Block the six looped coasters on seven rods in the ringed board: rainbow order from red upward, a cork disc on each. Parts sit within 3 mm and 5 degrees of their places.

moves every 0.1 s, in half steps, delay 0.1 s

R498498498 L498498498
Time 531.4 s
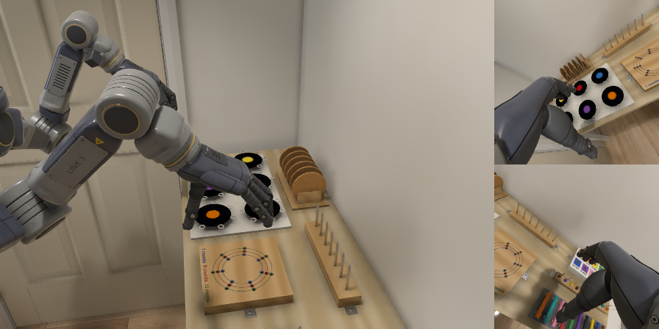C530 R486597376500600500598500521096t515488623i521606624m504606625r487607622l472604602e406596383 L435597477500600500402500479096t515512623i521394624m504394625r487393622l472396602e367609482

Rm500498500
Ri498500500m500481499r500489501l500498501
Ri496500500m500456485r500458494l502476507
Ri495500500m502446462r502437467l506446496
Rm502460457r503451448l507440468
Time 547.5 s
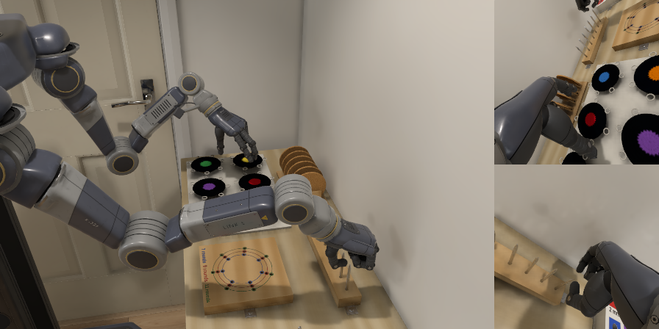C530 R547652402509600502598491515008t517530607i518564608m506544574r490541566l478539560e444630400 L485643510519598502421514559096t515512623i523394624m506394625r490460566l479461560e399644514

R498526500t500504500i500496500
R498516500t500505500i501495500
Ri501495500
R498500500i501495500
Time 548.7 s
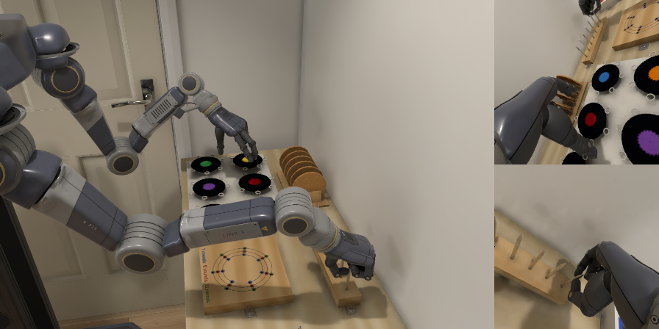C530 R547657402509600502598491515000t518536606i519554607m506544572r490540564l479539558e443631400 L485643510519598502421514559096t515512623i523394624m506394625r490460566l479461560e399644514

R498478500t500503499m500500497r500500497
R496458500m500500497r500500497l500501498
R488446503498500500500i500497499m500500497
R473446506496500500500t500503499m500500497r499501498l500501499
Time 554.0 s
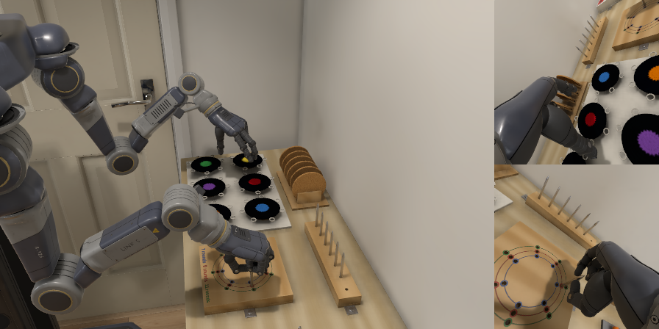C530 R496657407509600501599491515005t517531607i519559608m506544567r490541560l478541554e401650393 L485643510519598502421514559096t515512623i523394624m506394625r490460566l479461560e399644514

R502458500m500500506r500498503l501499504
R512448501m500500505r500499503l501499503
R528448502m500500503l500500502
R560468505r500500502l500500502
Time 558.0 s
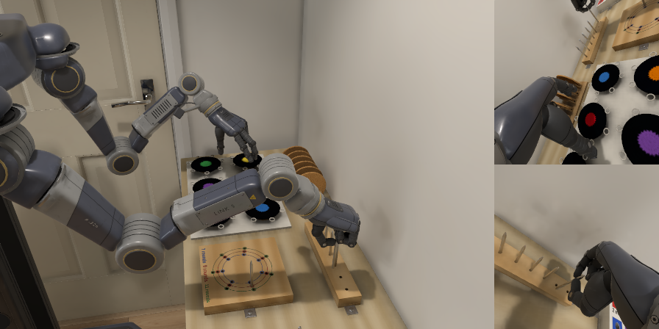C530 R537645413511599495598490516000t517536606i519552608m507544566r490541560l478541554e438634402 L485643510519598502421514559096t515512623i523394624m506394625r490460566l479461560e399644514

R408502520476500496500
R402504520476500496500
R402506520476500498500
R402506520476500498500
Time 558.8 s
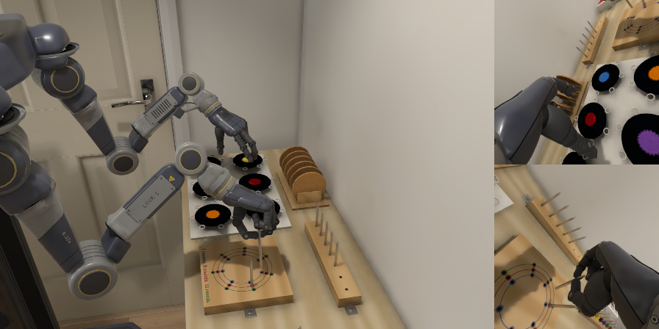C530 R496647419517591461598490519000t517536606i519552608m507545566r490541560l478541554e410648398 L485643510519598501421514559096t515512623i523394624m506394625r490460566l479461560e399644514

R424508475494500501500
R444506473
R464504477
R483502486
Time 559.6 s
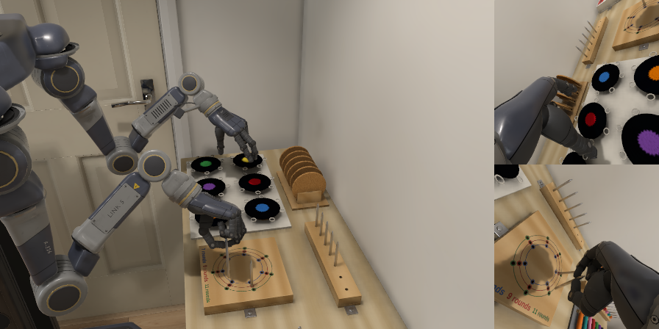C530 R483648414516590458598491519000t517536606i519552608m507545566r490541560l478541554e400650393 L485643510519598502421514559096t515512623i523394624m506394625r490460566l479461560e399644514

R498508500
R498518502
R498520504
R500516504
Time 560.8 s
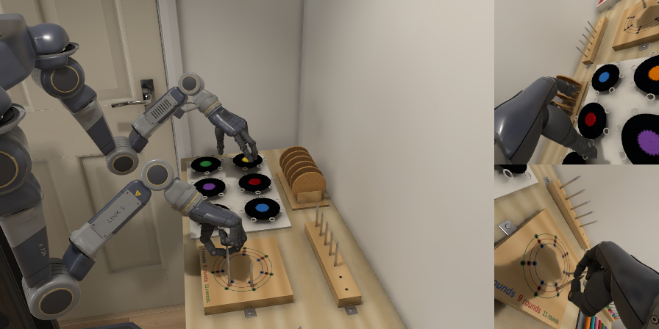C530 R483654415516589458598491519000t517536606i519552608m507545566r490541560l478541554e396650391 L485643510519598502421514559096t515512623i523394624m506394625r490460566l479461560e399644514

R499502494506500501500
R499498490512500501500
R499498484522500504500
R500498478528500504500
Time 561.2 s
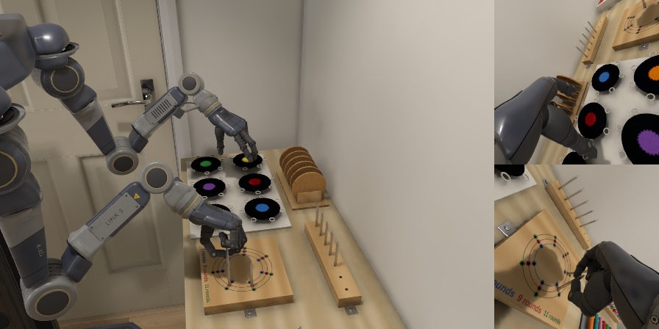C530 R483654413515593467598491518000t517536606i519552608m507545566r490541560l478541554e395650390 L485643510519598501421514559096t515512623i523394624m506394625r490460566l479461560e399644514

R500498476532500505500
R500498476532500505500
R500498476532500505500
R500498478528500504500
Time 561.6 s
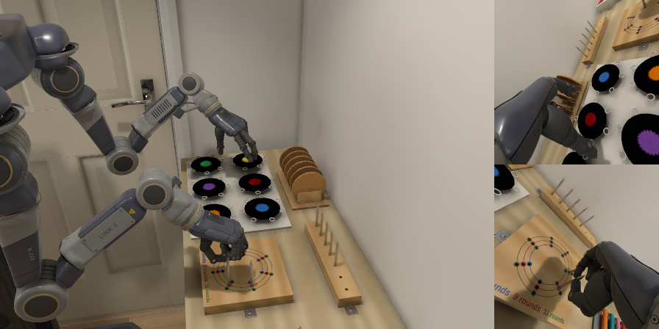C530 R484654409511599490598491516000t517536606i519552608m507545566r490541560l478541554e392650390 L485643510519598502421514559096t515512623i523394624m506394625r490460566l479461560e399644514

R501500484520500502500
R501504490514502501500
R498512496
R498518498
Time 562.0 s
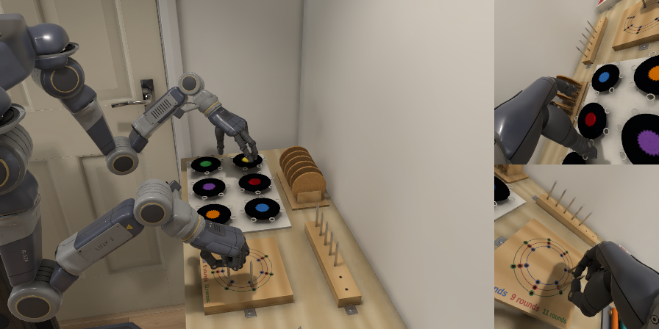C530 R484656407509600502599491514000t517536606i519552608m507545566r490541560l478541554e391650390 L485643510519598502421514559096t515512623i523394624m506394625r490460566l479461560e399644514

R496512500
hold
hold
hold
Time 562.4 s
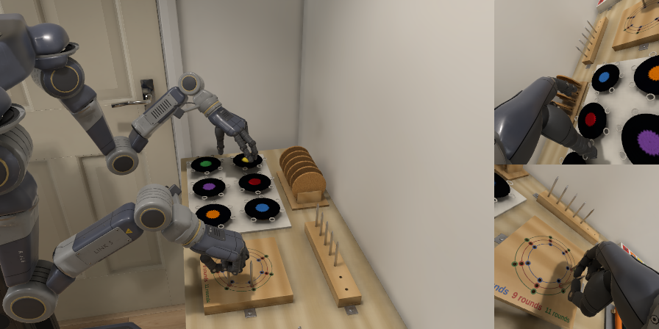C530 R484657407509600501599491514000t517536606i519552608m507545566r490541560l478541554e389650389 L485643510519598502421514559096t515512623i523394624m506394625r490460566l479461560e399644514

R500500500t501502500i500498499
R500502500t500499500i500499500
Rt500498500i500502500
Rt500497500i500503500
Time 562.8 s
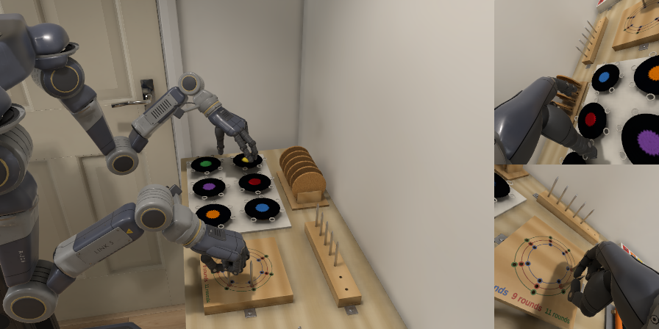C530 R484658407509600501599491514000t517534606i519553608m507545566r490541560l478541554e389650389 L485643510519598502421514559096t515512623i523394624m506394625r490460566l479461560e399644514

Rt500496500i500504500
R498496498t500493501i499510500m500500502r500500502l500499501
R498478500t500497500m500499505r500499503l500498503
R500458500t500501500i499506500m500500505r500498503
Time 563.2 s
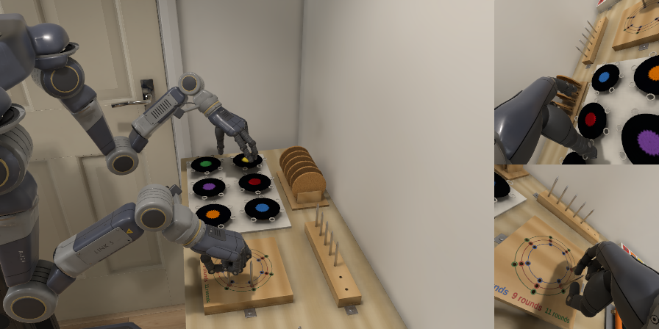C530 R484656407509600501599491514010t517528607i519562608m507544569r490541561l478540555e390650390 L485643510519598502421514559096t515512623i523394624m506394625r490460566l479461560e399644514

R510448503m500500505r500499503l501499503
R528448504t500501500m500500503
R559466511r500500502l501500502
R587490518m500500501r500500502
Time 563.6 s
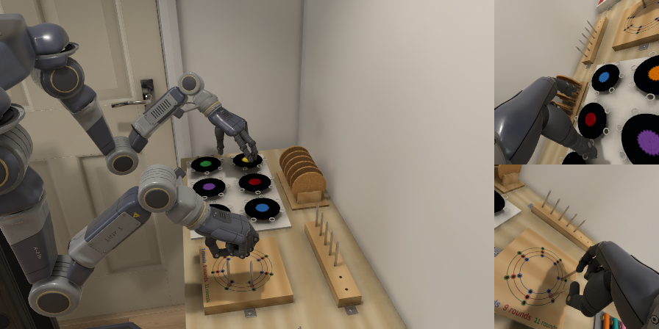C530 R491646409509600501599491514008t517530607i518564608m507544573r490540564l479539558e405649394 L485643510519598502421514559096t515512623i523394624m506394625r490460566l479461560e399644514

R599500521l500500501
R603500521r500501501l500500501
R603500521
R603500521
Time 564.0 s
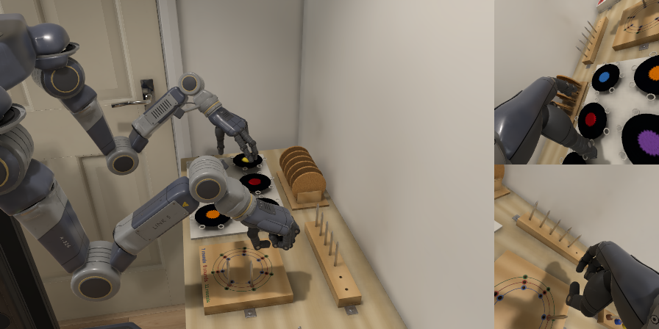C530 R514646414508600501599492515008t517530607i518564608m507544574r490540566l479539559e423644398 L485643510519598502421514559096t515512623i523394624m506394625r490460566l479461560e399644514

R603502521e572460524
R601502521
R587506520
R569510514
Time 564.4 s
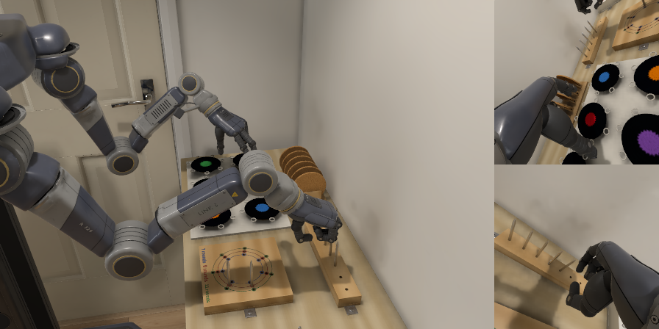C530 R536647418508600501599492515008t517530607i518564608m507544574r490540566l479539559e438634402 L485643510519598502421514559096t515512623i523394624m506394625r490460566l479461560e399644514

R549516508
R534518505
R516514501
hold
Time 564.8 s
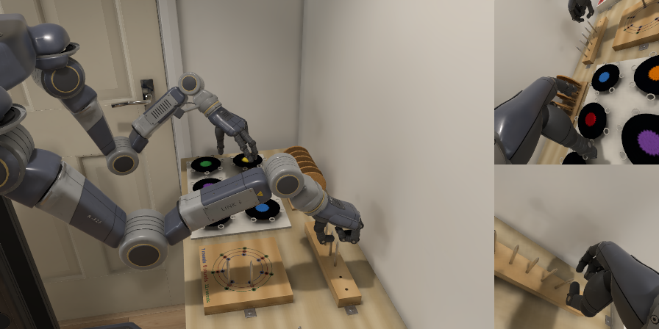C530 R544650420509600501599491514008t517530607i518564608m507544574r490540566l479539559e443630403 L485643510519598502421514559096t515512623i523394624m506394625r490460566l479461560e399644514

hold
hold
R498512500
R500526500500498498500
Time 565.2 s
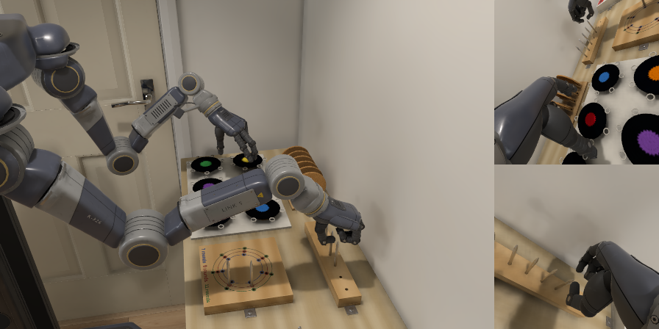C530 R544652420509600501599491514008t517530607i518564608m507544574r490540566l479539559e442631403 L485643510519598502421514559096t515512623i523394624m506394625r490460566l479461560e399644514

R498530500
R498526498t500504500i500495500
R498516500t500505500
R498504500i500495500
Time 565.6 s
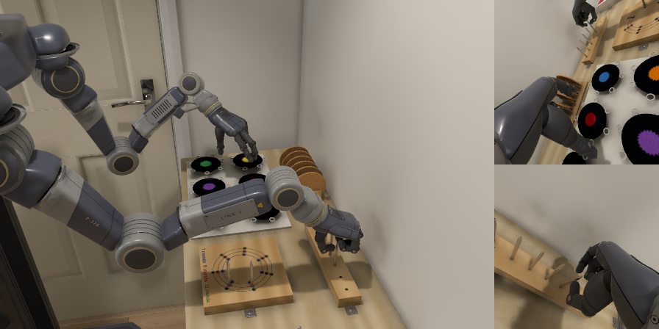C530 R544657420510600501598490515004t517533607i518560608m507544574r490540566l479539559e440632402 L485643510519598502421514559096t515512623i523394624m506394625r490460566l479461560e399644514

Ri501494500
Rt500501500i501494500
Rt500502500i501494500
Ri500496499
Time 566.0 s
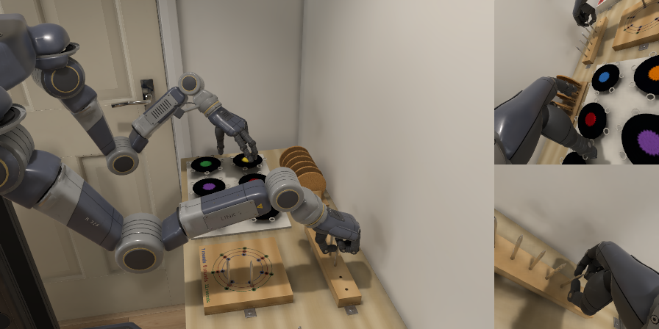C530 R544657420510599501598490515000t517535607i519554609m507544574r490540566l479539559e440632402 L485643510519598502421514559096t515512623i523394624m506394625r490460566l479461560e399644514

Rt500500499i500498499
Rt501501498i501497498m500500497r500500497l500501498
Rl501500497
Rt501504498i501496498m500500497r500500497l501500497
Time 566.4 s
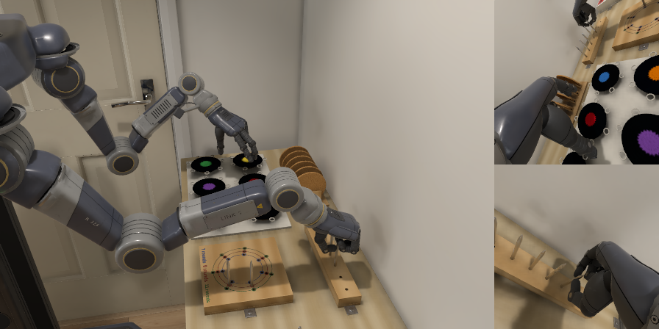C530 R544657420510599501598490515000t518535606i520553608m507544572r490540564l479539558e440632402 L485643510519598502421514559096t515512623i523394624m506394625r490460566l479461560e399644514

R498496498m500500497r500500497l500500498
R498478498t500504499m500500497r500500497l500500498
R496456500m500500497l500501498
R486446501r500501498
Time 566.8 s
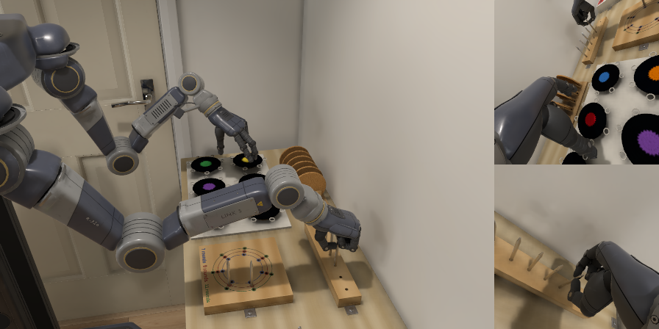C530 R544653420510599501598490515000t518536606i520552608m507544568r490540561l479540555e441631403 L485643510519598502421514559096t515512623i523394624m506394625r490460566l479461560e399644514

R472448502496500500500
R446468503484500499500
R419492507472500496500
R401504510466500495500
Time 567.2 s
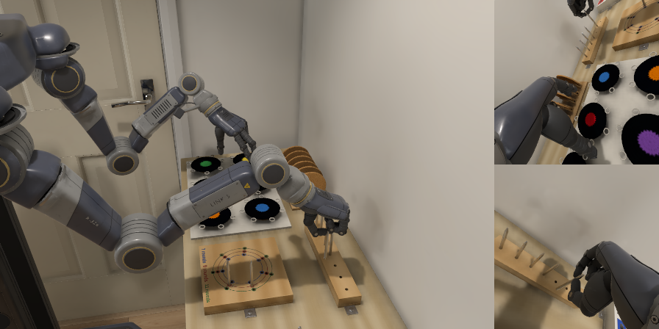C530 R533646421512599490598490516000t517536606i520552608m507544567r491541560l479540554e436636403 L485643510519598502421514559096t515512623i523394624m506394625r490460566l479461560e399644514

R393508509464500495500
R393510509466500497500
R401510508468500497500
R423508505476500498500
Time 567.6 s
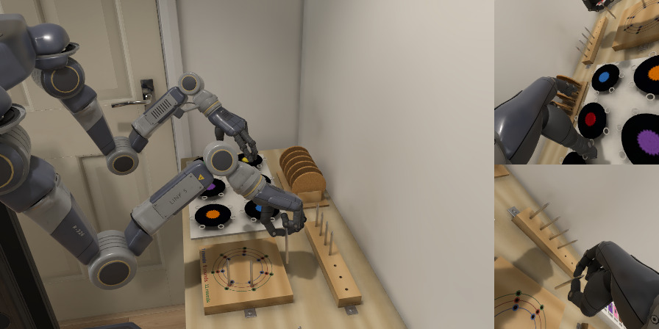C530 R511647422516593466598490519000t517536606i520552608m507544567r491541560l479540554e421644401 L485643510519598501421514559096t515512623i523394624m506394625r490460566l479461560e399644514

R449506504484500499500
R474504502
R492500499496500500500
R498500498
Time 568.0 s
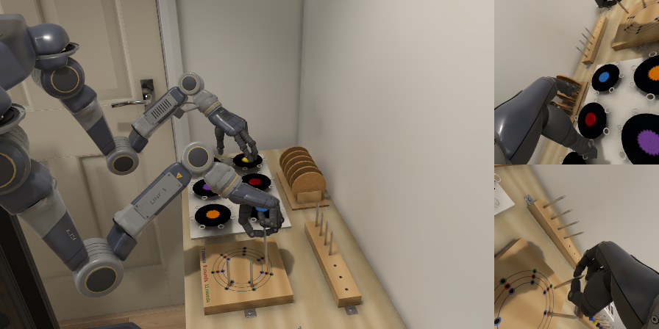C530 R504648422517590459598490520000t517536606i520552608m507544567r491541560l479540554e416646400 L485643510519598502421514559096t515512623i523394624m506394625r490460566l479461560e399644514

R498500500500500502500
hold
hold
R498508500
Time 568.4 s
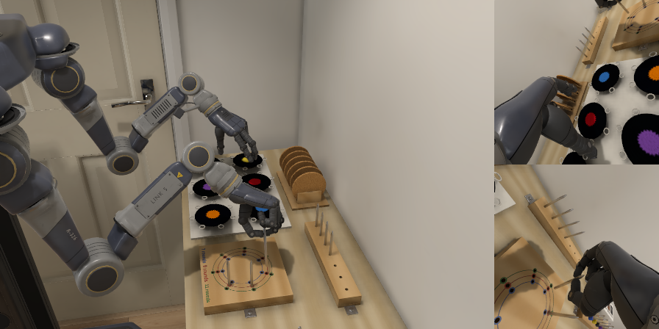C530 R504648422516590459598491520000t517536606i520552608m507544567r491541560l479540554e417646400 L485643510519598502421514559096t515512623i523394624m506394625r490460566l479461560e399644514

R498518500
R498520500
R498516502
R498512502
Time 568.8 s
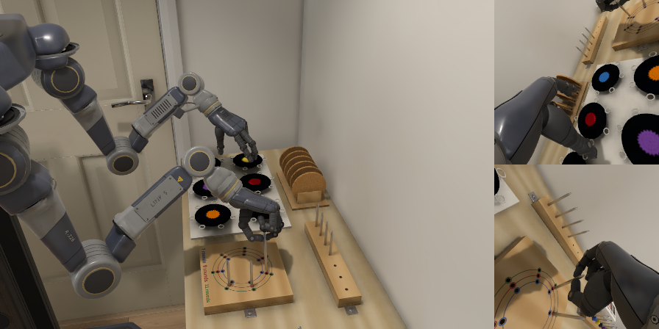C530 R504652422516590459598491520000t517536606i520552608m507544567r491541560l479540554e415646400 L485643510519598502421514559096t515512623i523394624m506394625r490460566l479461560e399644514

R498508500
R498506498
R498504498
R498504498
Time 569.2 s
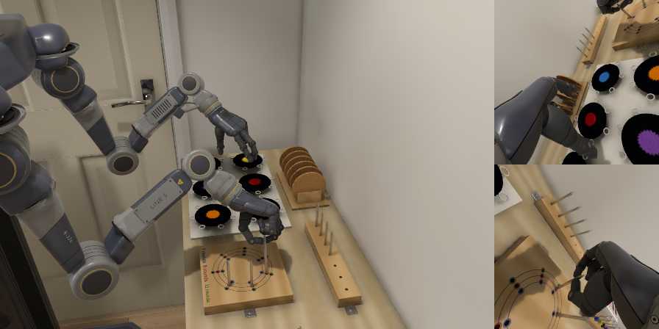C530 R504654422516590459598491520000t517536606i520552608m507544567r491541560l479540554e414647399 L485643510519598502421514559096t515512623i523394624m506394625r490460566l479461560e399644514

hold
R498502500
R498502498
R499500494506500501500
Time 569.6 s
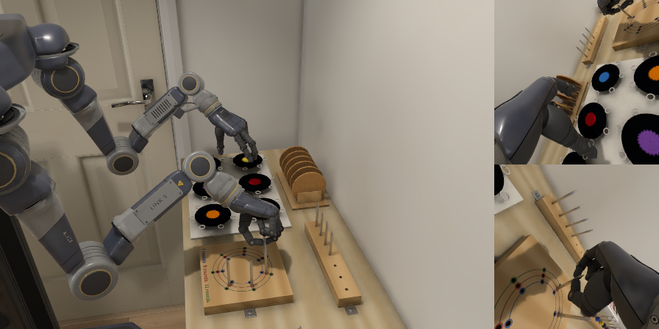C530 R504655423516590459598491520000t517536606i520552608m507544567r491541560l479540554e414647399 L485643510519598502421514559096t515512623i523394624m506394625r490460566l479461560e399644514

R499498490514500501500
R499498484522502502500
R500498478528502504500
R500500476530500505500
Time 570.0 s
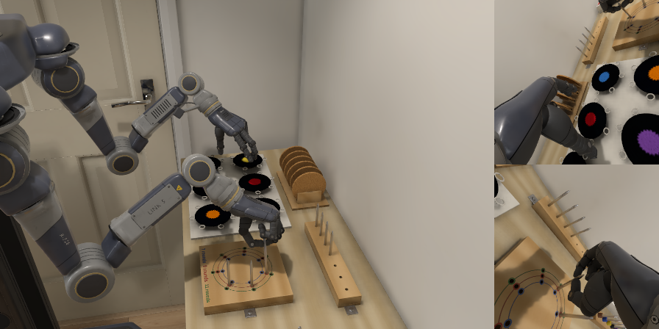C530 R504654420514595473598490517000t517536606i520552608m507544567r491541560l479540554e412647398 L485643510519598501421514559096t515512623i523394624m506394625r490460566l479461560e399644514

R500500476532500505500
R502500476532500505500
R502500480528500504500
R499500486520500504500
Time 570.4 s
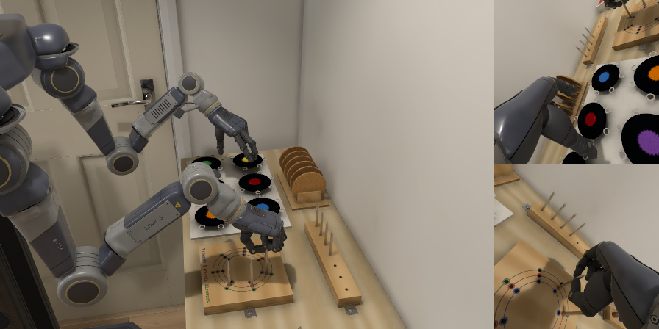C530 R504655416511599495598490515000t517536606i520552608m507544567r491541560l479540554e411648396 L485643510519598502421514559096t515512623i523394624m506394625r490460566l479461560e399644514

R499504490514500501500t502502499i500498499
R498512496
R498516498r499500500
R498510500m500500501r499500501
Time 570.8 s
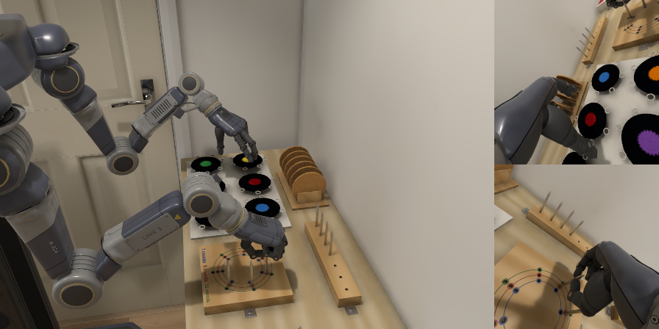C530 R504657415510600501598490515000t519535606i519552608m507544567r490541560l479540554e409648395 L485643510519598502421514559096t515512623i523394624m506394625r490460566l479461560e399644514

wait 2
R498500500t500502499i500498499
R498502500t500501500i500499500
Rt500499500i500501500
Rt500498500i500502500
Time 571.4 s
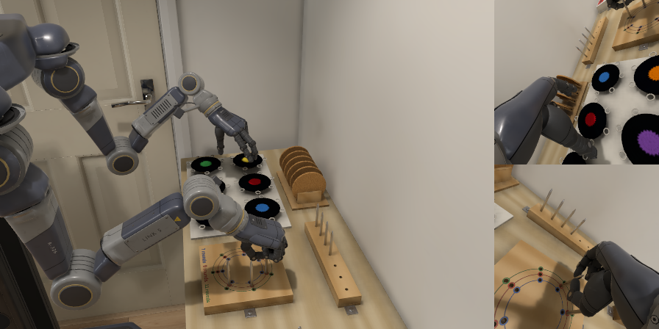C530 R505658416510599501598490515000t519535607i519553608m507544568r490541560l479540554e409648395 L485643510519598502421514559096t515512623i523394624m506394625r490460566l479461560e399644514

R498500498t500496500i500504500
R498496498t500495500i499504500
R498482498t500495500i499509500m500500503r500500502l500500502
R500464500t499499500m500500504r500499503l500500503
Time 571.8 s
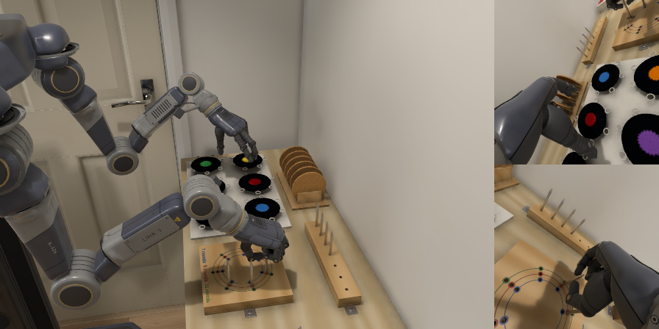C530 R504656415510600501598490515006t518530606i518559608m507544569r490541561l479540555e409648395 L485643510519598502421514559096t515512623i523394624m506394625r490460566l479461560e399644514

R504450502m500500504r500499504
R514444505m500500503l500500502
R539462513r500500502
R564486522r500500502l500500501
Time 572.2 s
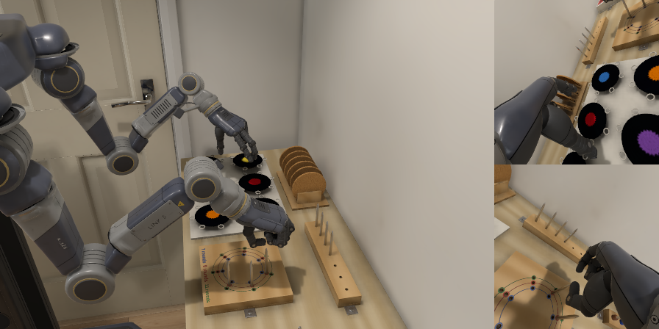C530 R509647417510600501598490515008t518530606i518564608m507544573r490540565l478540558e419645398 L485643510519598502421514559096t515512623i523394624m506394625r490460566l479461560e399644514

R582498527m500500501
R588500530
R586500529l501499501
R582502529
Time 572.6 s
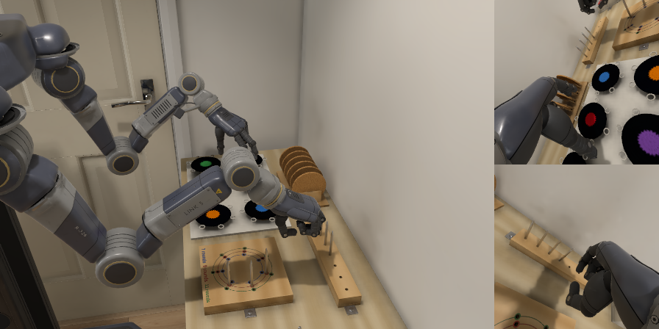C530 R528647423509600501598491515008t518530606i518564608m507544574r490540566l478540559e433638402 L485643510519598502421514559096t515512623i523394624m506394625r490460566l479461560e399644514

R570506524
R557512519
R539516513
R525516508
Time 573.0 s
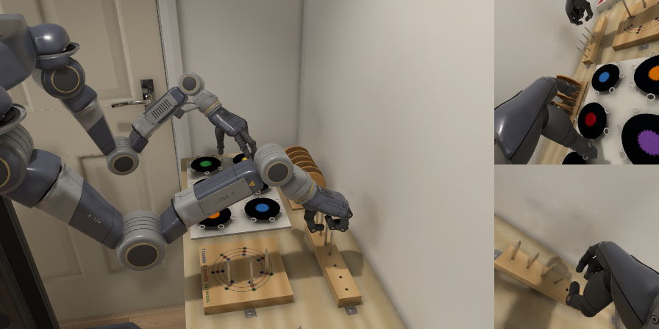C530 R541649428509600501598491515008t518530606i518564608m507544574r490540566l479539559e441631404 L485643510519598502421514559096t515512623i523394624m506394625r490460566l479461560e399644514

R512510503
hold
hold
hold
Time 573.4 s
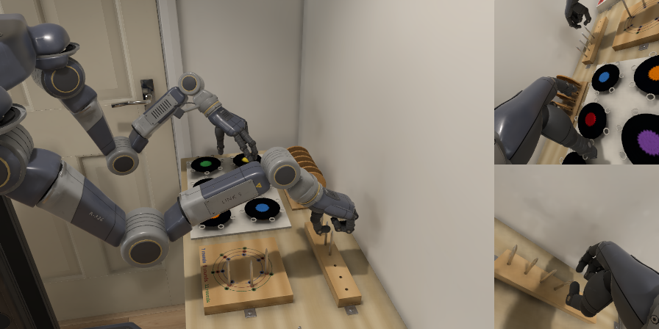C530 R543651429510600501598490515008t518530606i518564608m507544574r490540566l479539559e442631404 L485643510519598502421514559096t515512623i523394624m506394625r490460566l479461560e399644514

R498512500
R498526500
R498530500
R498526500502500500500t500504500i500495499
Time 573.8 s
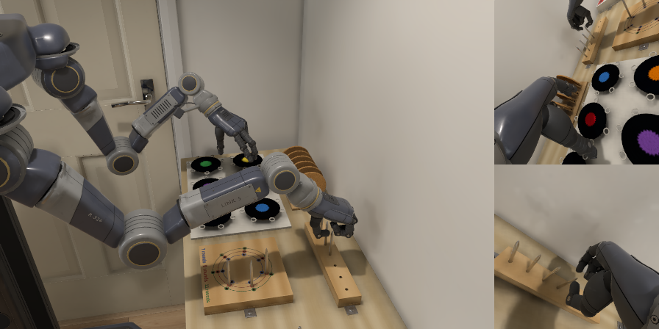C530 R543655429510600501598490515008t518530606i518564608m507544574r490540566l479539559e441632404 L485643510519598502421514559096t515512623i523394624m506394625r490460566l479461560e399644514

R496516500t500505500
R498506498500500500500i500495500
Ri501495500
R498498500t500501500i501495500
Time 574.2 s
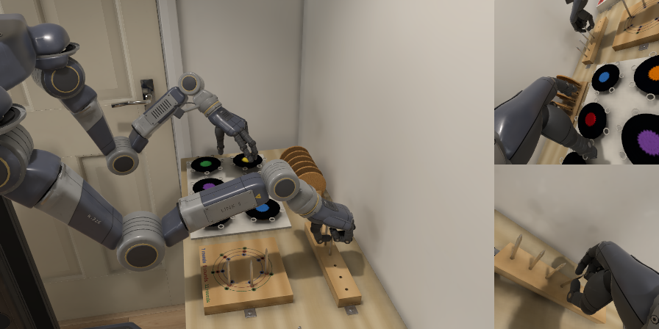C530 R543658429510600502598490515001t518535606i518558608m507544574r490540566l479539559e440632404 L485643510519598502421514559096t515512623i523394624m506394625r490460566l479461560e399644514

Rt500502500i501495500
Rt500502500i500495500
Rt500499499i500499499
Rt500501498i500498498m500500498r500501498l500500499
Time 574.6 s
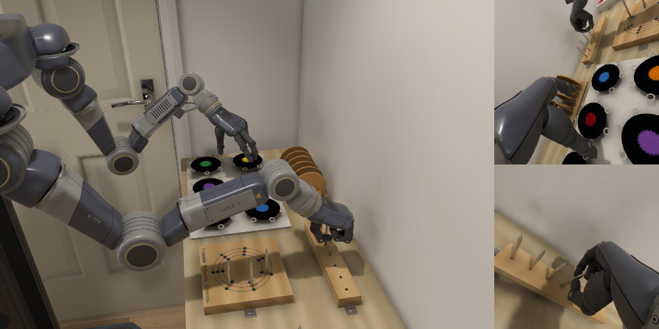C530 R543657429510600502598490515000t517535607i519554608m507544574r490540566l479539559e440632404 L485643510519598502421514559096t515512623i523394624m506394625r490460566l479461560e399644514

Rm500500497r500500497l500500497
Rt500504499i500497499m500500497r500500497
R498494498m500500497r500500497l501500498
R498480498m500500497r500500497l501501498
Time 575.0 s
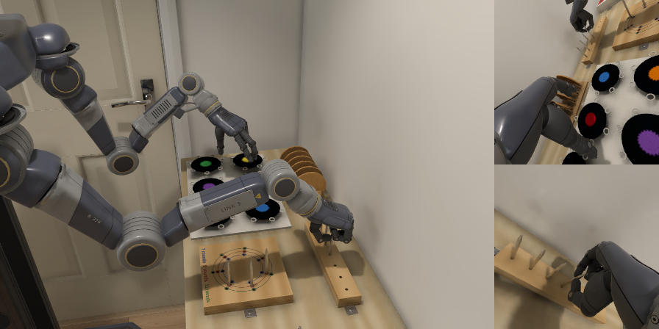C530 R543657429510600502598490515000t517536606i519553608m507544571r490540563l479539556e440632404 L485643510519598502421514559096t515512623i523394624m506394625r490460566l479461560e399644514

R498462498t501503499m500500497l500501498
R492448499m500500497r500501498
R480444498r500501498l500500499
R456460498492500499500
